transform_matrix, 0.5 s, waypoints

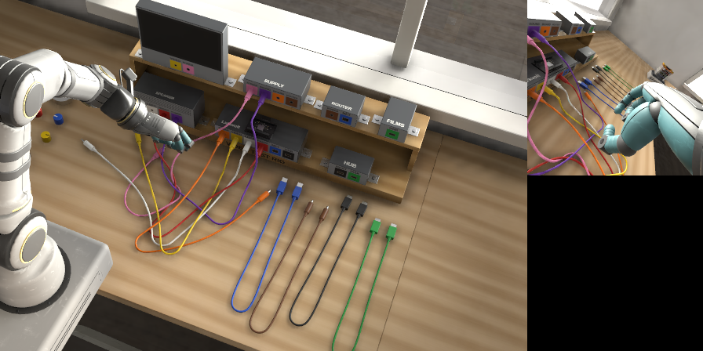R 419 -113 949, 17 -12 -98, -1 -99 12, 12, tips 14 22 90, 14 57 91, 6 36 62. Base. Camera -344 -575 2160, 53 19 -83, 39 -92 4
matrix: 0.986 -0.013 0.168 0.419 0.008 -0.993 -0.121 -0.113 0.168 0.121 -0.978 0.949; gripper: 0.012; thumb: 0.014 0.022 0.090; index: 0.014 0.057 0.091; middle: 0.006 0.036 0.062
base: 0.000 0.000 0.000

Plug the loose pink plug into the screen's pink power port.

matrix: 0.986 -0.013 0.166 0.420 0.008 -0.992 -0.123 -0.110 0.167 0.123 -0.978 0.949
base: 0.019 0.106 0.000
